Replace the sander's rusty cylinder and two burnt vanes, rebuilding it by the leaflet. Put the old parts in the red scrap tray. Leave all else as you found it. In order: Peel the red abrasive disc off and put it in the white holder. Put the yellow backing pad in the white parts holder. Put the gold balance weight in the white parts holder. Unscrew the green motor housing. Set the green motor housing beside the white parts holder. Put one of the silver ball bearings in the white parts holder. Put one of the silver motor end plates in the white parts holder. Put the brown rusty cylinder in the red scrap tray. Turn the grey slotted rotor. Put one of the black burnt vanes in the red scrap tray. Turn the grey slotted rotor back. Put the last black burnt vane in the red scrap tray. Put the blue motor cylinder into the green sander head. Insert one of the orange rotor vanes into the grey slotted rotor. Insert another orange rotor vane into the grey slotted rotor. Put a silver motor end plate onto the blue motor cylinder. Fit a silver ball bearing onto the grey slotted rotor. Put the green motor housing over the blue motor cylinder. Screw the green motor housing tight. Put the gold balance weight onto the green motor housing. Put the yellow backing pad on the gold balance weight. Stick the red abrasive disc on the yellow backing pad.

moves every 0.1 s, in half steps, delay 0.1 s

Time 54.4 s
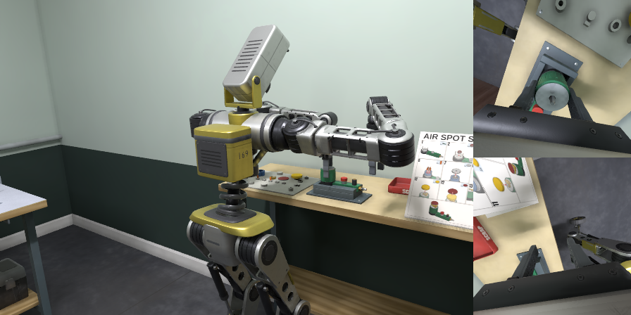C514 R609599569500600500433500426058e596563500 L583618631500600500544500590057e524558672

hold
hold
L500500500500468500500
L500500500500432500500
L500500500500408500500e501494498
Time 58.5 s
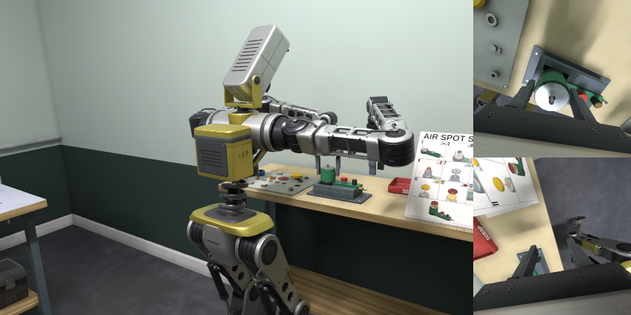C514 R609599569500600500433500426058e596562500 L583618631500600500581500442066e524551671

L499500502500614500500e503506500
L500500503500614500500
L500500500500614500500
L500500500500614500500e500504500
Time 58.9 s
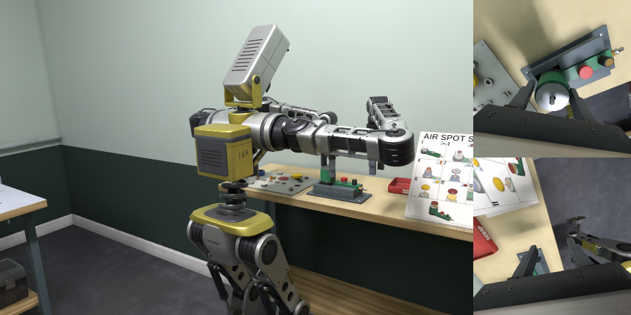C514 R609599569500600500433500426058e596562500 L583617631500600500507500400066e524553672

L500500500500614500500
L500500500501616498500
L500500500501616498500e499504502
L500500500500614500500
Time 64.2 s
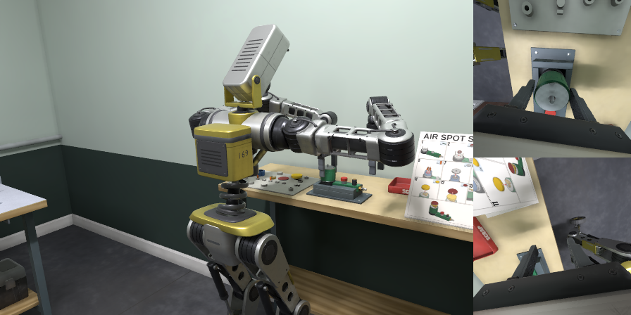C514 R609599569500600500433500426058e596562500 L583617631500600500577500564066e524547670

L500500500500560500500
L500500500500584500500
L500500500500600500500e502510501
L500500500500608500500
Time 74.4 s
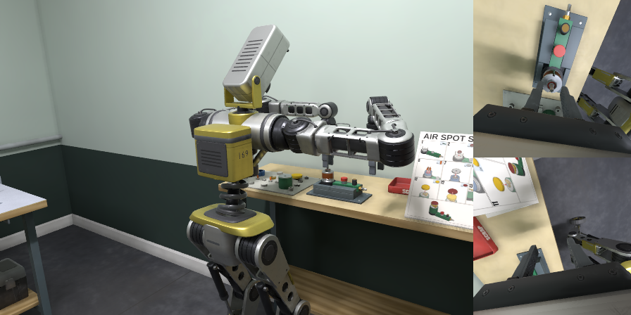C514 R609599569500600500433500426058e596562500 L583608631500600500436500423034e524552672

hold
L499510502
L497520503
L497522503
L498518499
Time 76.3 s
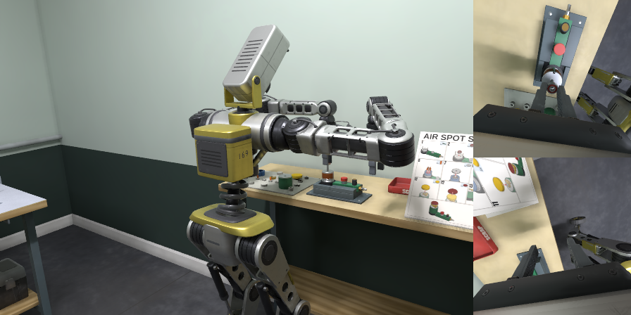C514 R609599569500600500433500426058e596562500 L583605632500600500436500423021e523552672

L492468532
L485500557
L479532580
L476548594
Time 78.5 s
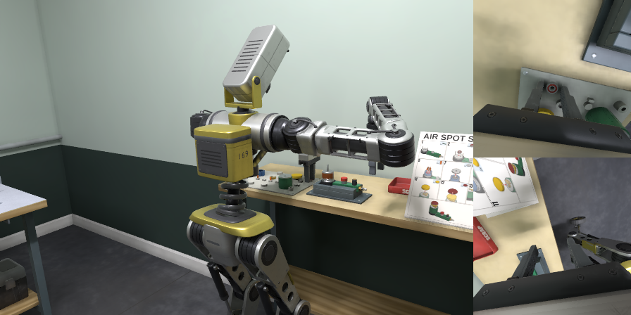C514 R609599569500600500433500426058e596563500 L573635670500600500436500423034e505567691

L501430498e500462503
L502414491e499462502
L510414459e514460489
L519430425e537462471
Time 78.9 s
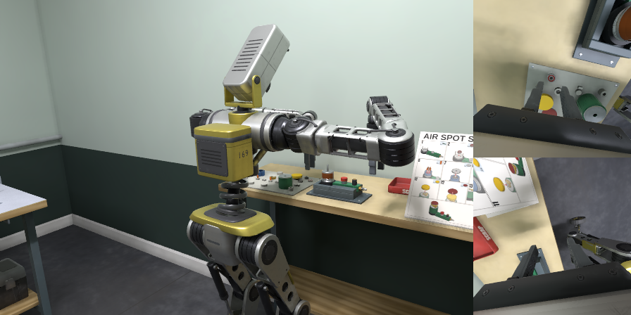C514 R609599569500600500433500426058e596562500 L573618668500600500436500423034e504559691

L527442403e551466456
L529446395500500500524
L528450392
L526460398
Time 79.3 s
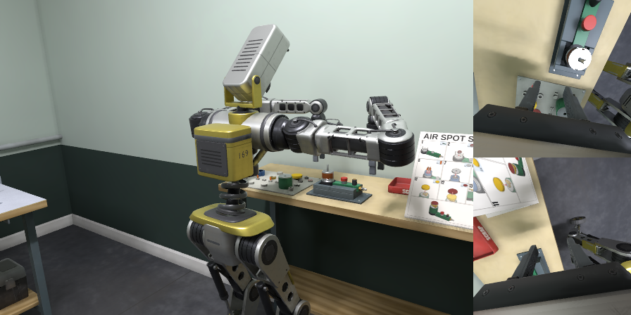C514 R609599569500600500433500426058e596562500 L579605647500600500436500423058e514552683

L522494422
L513532452
L506546477
L501540493e505516497
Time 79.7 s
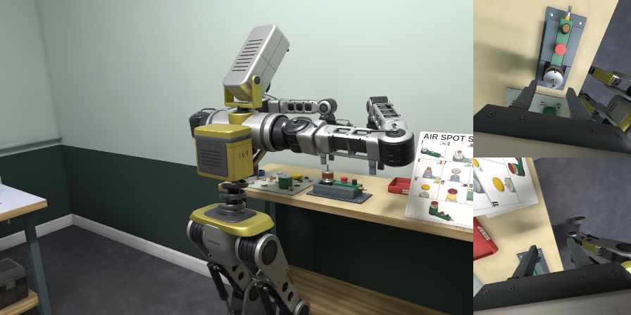C514 R609599569500600500433500426058e596562500 L583606632500600500436500423058e523551672

L500522500e499502502
Le499500502
hold
hold
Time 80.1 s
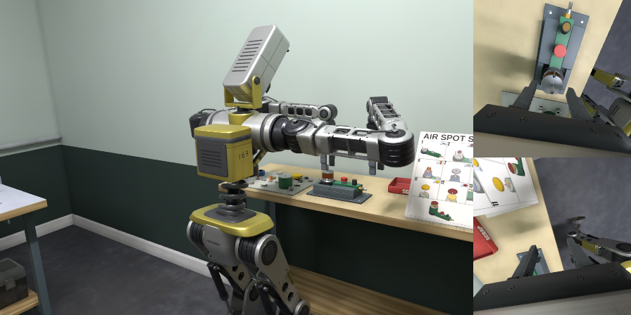C514 R609599569500600500433500426058e596563500 L583610631500600500436500423058e524553672

hold
L500508500
L499518502
L499520502
L500516500
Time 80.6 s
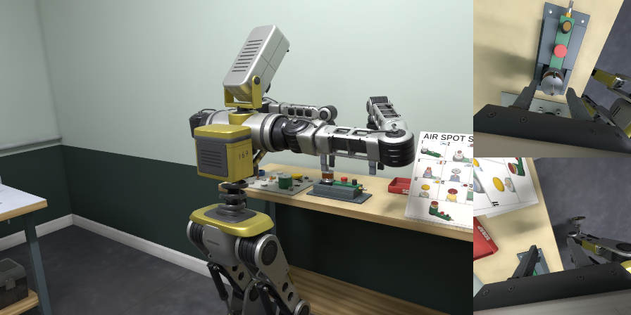C514 R609599569500600500433500426058e596563500 L583612631500600500436500423058e524554672

L500508500
hold
L500500500500500500477
hold
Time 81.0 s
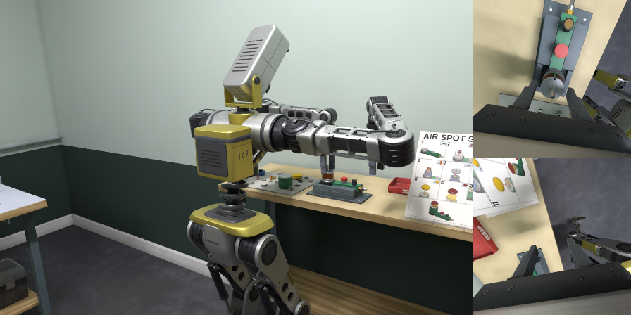C514 R609599569500600500433500426058e596563500 L583614632500600500436500423058e524555672

hold
hold
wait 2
L500482500
L500464500
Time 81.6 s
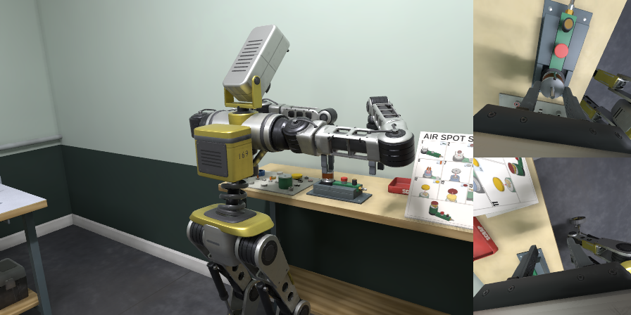C514 R609599569500600500433500426058e596563500 L583614632500600500436500423044e524555672

L499448502
R499500502 L496442502
R495500516 L478456511
R487500536500498500500 L455476520
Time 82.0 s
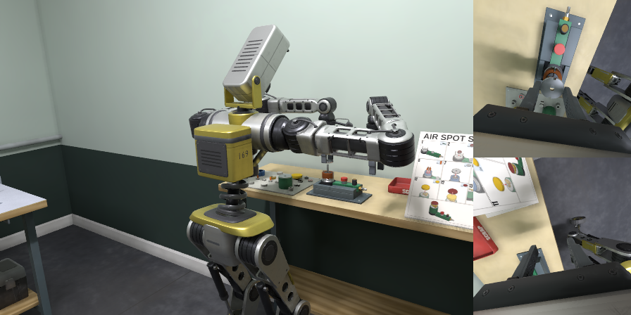C514 R609599570500600500433500426058e596562500 L582602632500600500436500423044e523550672

R476500561 L431500534e452492556
R467498582 L412520542e433498570
R462498598500498500500 L401530546
R458500605e553446602 L395532546
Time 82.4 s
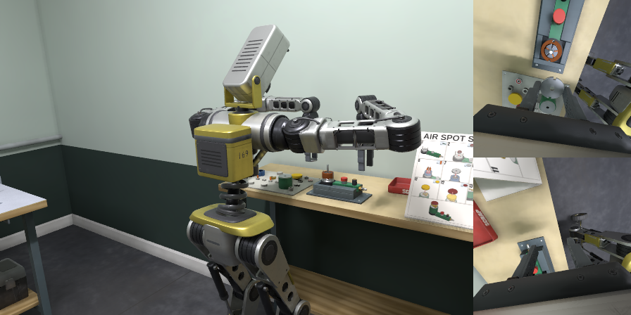C514 R603599584500600500434500425058e605556511 L566604639501600500436501423044e512549684

R457500607e543444612 L394532548
R457498607502498501500e531452620 L397532548
R459500608e521462620 L397534548
R460500607e510470618 L402536544
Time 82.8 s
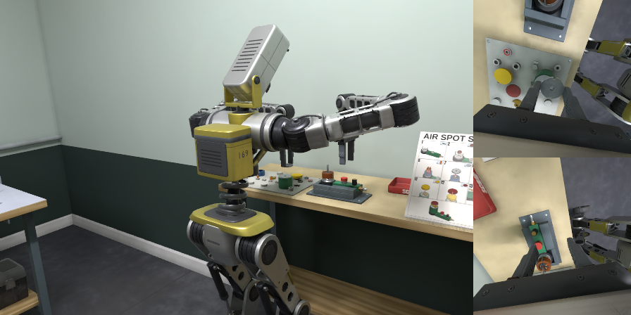C514 R593599608500600499435499424058e614544536 L543611650501600500436500423044e492552698

R461502602 L428548532
R463508593503498500500 L456564519
R477534564 L480574509
R491556534 L495576503
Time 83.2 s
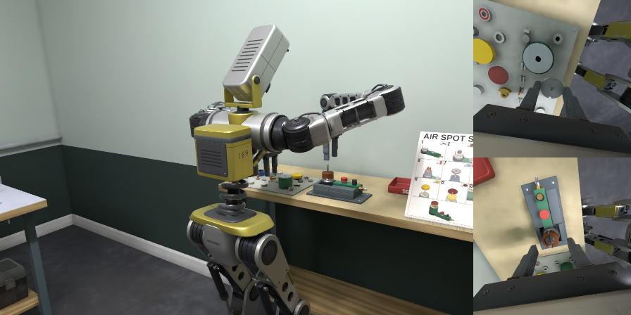C514 R584601629500600500436500423058e615539562 L529623656500600500436500423044e475558703

R498554512 L500560500
R502538501e502510504 L501540498
R501520498 L501520498
L500506500500500500514
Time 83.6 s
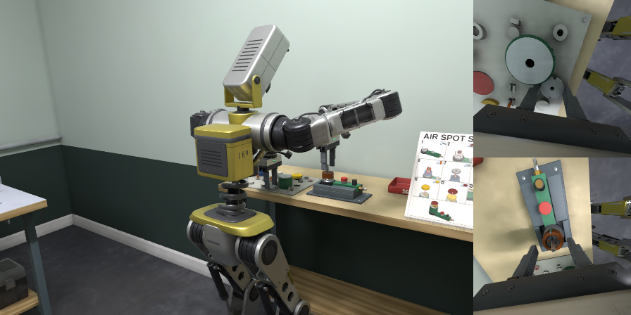C514 R584611631500600500436500423058e615543567 L528635656500600500436500423044e475566703

hold
hold
hold
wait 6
R497514500
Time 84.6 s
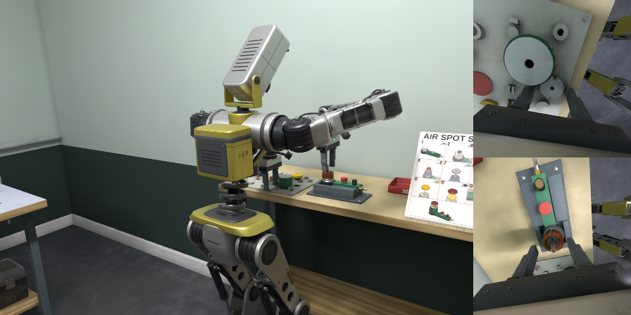C514 R584611631500600500436500423058e615543567 L528635656500600500436500423058e475566703

R494528501
R497532500
R500528500
R500516500
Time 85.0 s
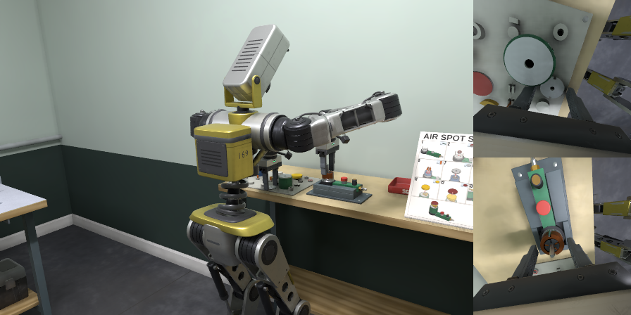C514 R583616631500600500436500423058e615546568 L528635656500600500436500423058e475566703

hold
R500500500
R500500500500500500478
hold
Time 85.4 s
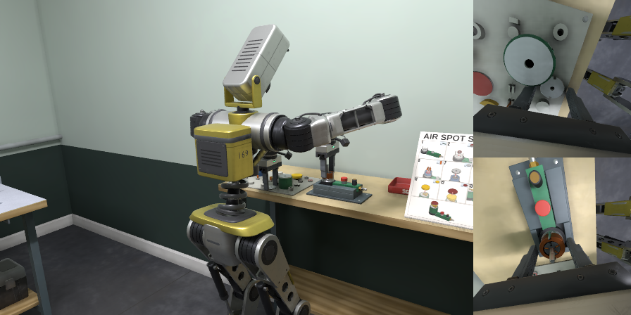C514 R583618631500600500436500423058e615547569 L528635656500600500436500423058e475566703

hold
hold
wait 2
R500482500
R500462500
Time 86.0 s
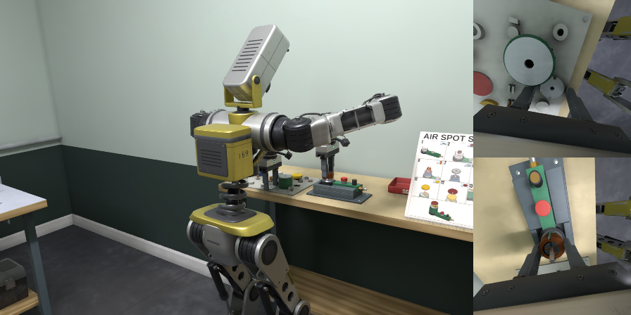C514 R583618631500600500436500423045e615547569 L528635656500600500436500423058e475566703

R500450500
R500446500 L500496500
R500442500 L500480500
R506444499e493472492 L500458500
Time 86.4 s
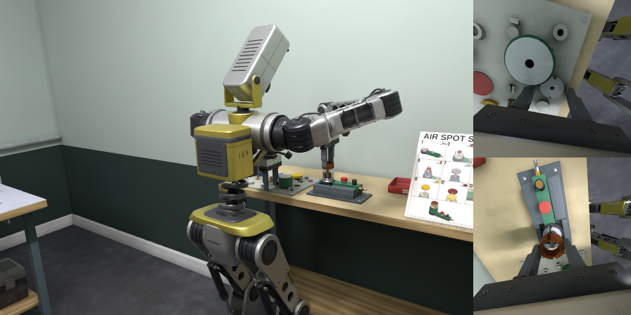C514 R583607631500600500436500423045e615543567 L528634656500600500436500423058e475566703

R524460499e497480485 L500430500
R549478496 L504410498
R579500495 L529414487500508500500
R602518495 L555428473500520500500e564454482
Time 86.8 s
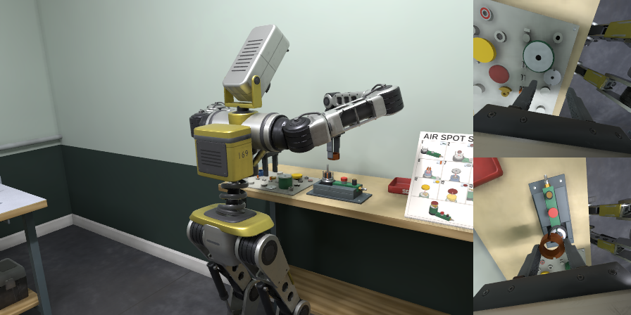C514 R591599631500600500436500423045e614539564 L529618656501600500435500424058e474559703

R616526494 L584446463502528501500
R617528492 L602460454500532500488
R619528493e505518491 L608466449499536502500
R619526493e503514503 L608466449500536500500
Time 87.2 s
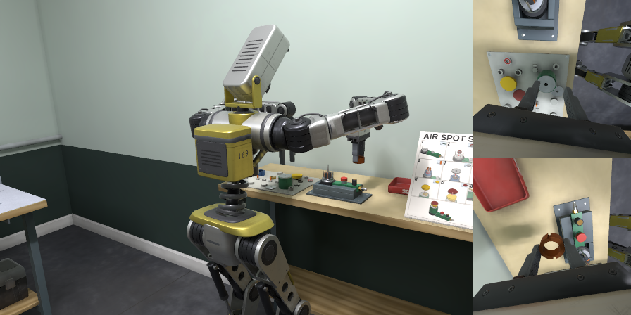C514 R616605630499600500436499423045e616545558 L549606647500600500420500440046e493551697

R619526493e503518513 L608466449500536497500
R619526493e503524525 L608468449500536497500
R617526495e499522536 L605474454501534498500
R615528495e497526549 L592490459501530498500
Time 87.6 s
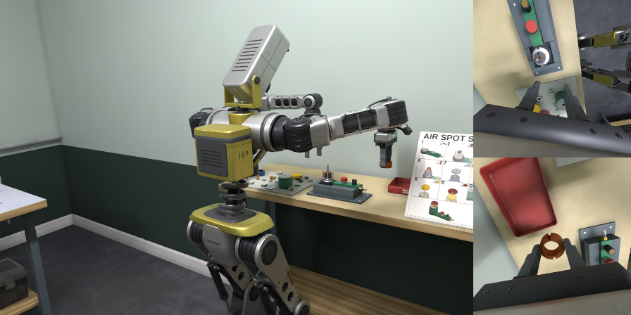C514 R643611628499600500436499423045e617549561 L573599636499600500407499464046e514548682

R596536496e494530555 L556530476500518497500
R571544498 L521566494500506497500
R540544502 L503566503
R513538503 L499548502
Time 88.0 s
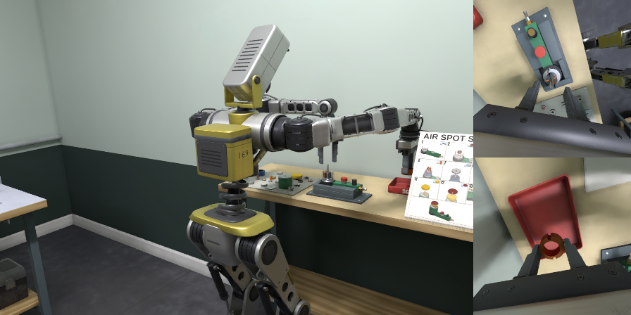C514 R662620627499600500436499423045e616556572 L583607631500600500403500475046e524551672

R500520503 L499524502
L499506502500500500500
R499500502
hold
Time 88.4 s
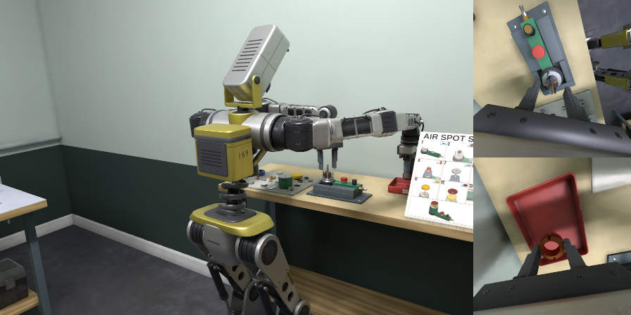C514 R663623628500600500436500423045e615559574 L583611631500600500403500475046e524555672

hold
hold
L500500500
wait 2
R500510500500500500507 L500518500
R498524499 L500534500
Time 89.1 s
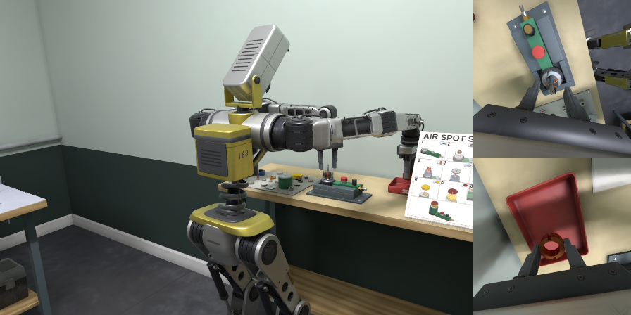C514 R663624628500600500436500423045e615559574 L583612631500600500403500475046e524555672

R498534499 L502538501
R500536497 L500532503
R500532497 L499520502
R498522499 L500506500500502500497
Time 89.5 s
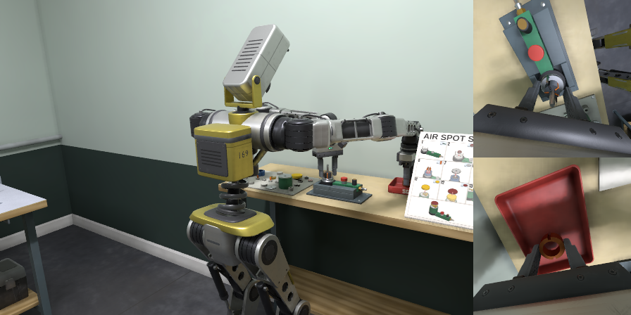C514 R662631627500600500436500423045e615563574 L583619632500600500403500475046e524559672

R498512499
L498500499500500500500
L500500500500500500497
hold
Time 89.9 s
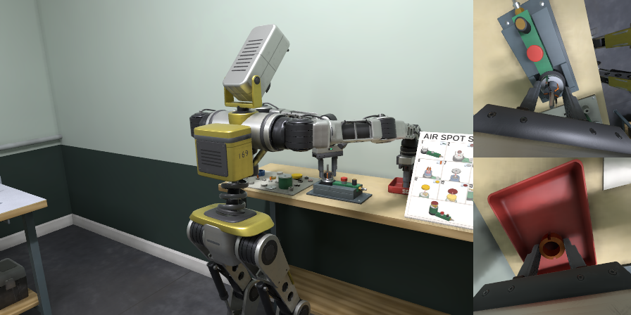C514 R662634627500600500436500423045e615565574 L583620631500600500403500476040e524560672

L500500500500500500497
hold
L500500500500500500497
hold
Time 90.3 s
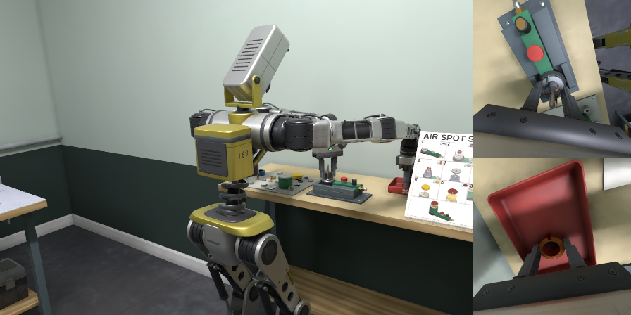C514 R662634627500600500436500423045e615565574 L583620632500600500403500476034e524560672

L500500500500500500497
hold
L500498500500500500497
hold
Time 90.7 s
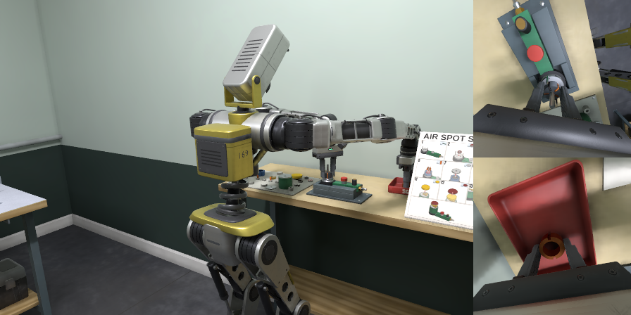C514 R662634627500600500436500423045e615565574 L583620632500600500403500476028e524560672

L500500500500500500497
hold
hold
R500500500500500500513
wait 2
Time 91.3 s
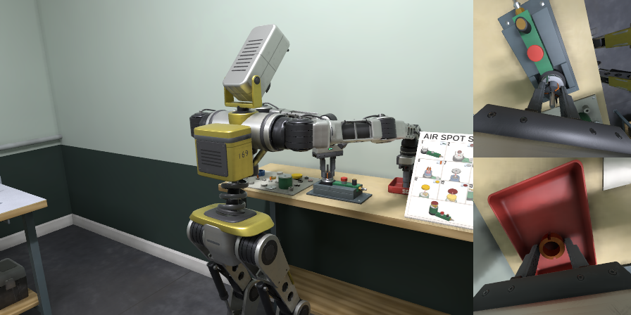C514 R662634627500600500436500423058e615565574 L583619632500600500403500476028e524560672

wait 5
R500498500
R500482500
R500462500 L500500500500496500500
R500436500500502500500 L500500500500482500500
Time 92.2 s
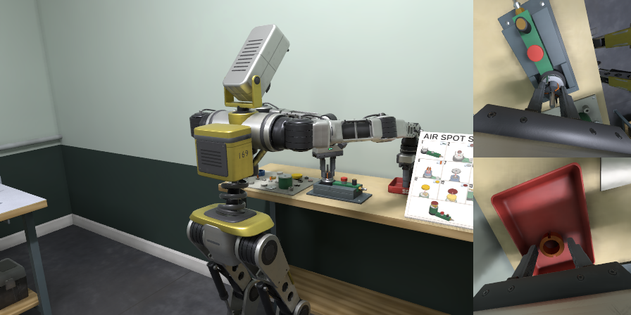C514 R662631627500600500436500423058e615564574 L583619632500600500403500476028e524560672

R497420500500510500500e502454491 L500500500500468500500e502490501
R486426499499538502500e501450486 L500500500500460500500
R475444495499570502500e503462474 L500500500500462500500
R473460496500584500500 L501494498500478500500
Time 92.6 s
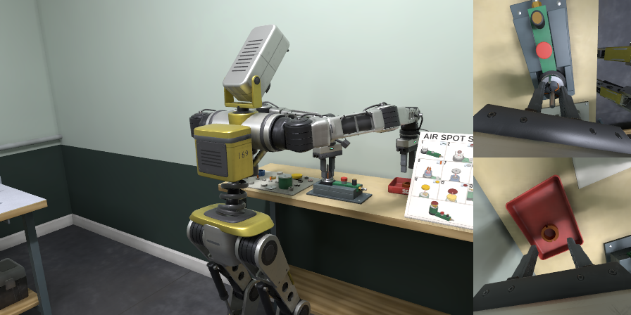C514 R660615627500600500421500439058e616555571 L583619632500600500412500453028e524558672

R471472495500588500497 L500488500
R468476495499590502500 L500484500
R470476496499590502500 L500486500500498500500
R470476496500590500497e499476479 L500490500500486500500
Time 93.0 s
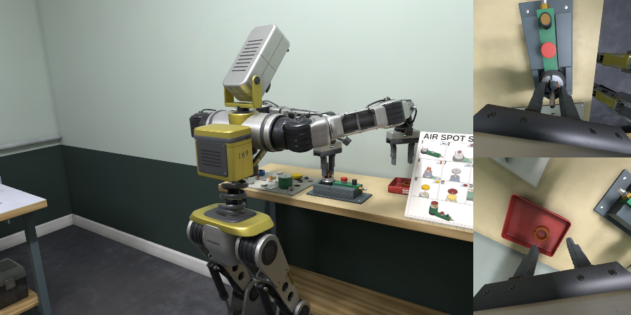C514 R653609626500600500400500502055e616550564 L583617631500600500415500447028e524557672

R470474496500590500500e498474480 L500496500500474500500
R469476493500590500497e498480480 L500500500500470500500
R469478493500588503500e498482480 L502500501500468500500
R473478496500582503497 L502498501500468500500
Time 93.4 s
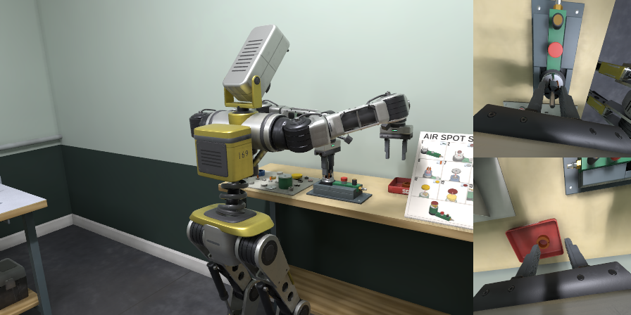C514 R647604624501600500424500565049e616545560 L583617632500600500427500432028e524557672

R477480497500572500500 L503498500500470500500
R483486499500552500497 L502500501500470500500
R490490497500532500500 L502500501500468500500
R494496498500516500497 L502500501500468500500
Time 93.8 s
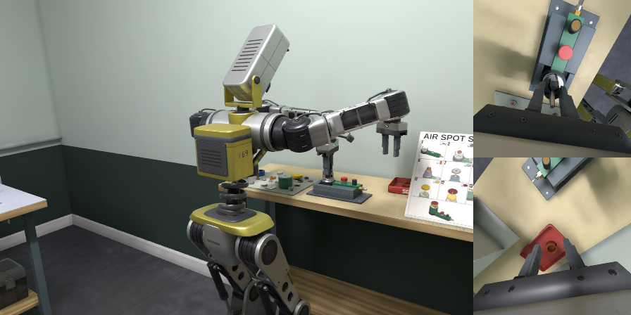C514 R642600624500600500462500592043e616542557 L584616632500600500445500416028e524556672

L502500501500470500500
R500500500499500502497 L502500501500470500500
L502500501500470500500
R502500501500500500497 L500500500500482500500
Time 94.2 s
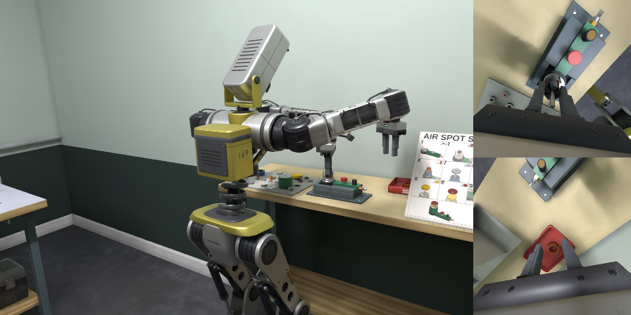C514 R642599623500600500466500594037e616542556 L584616632500600500467500406028e524557672

hold
R500500500500500500497 L497500497
L495500496
R500500500500500500497
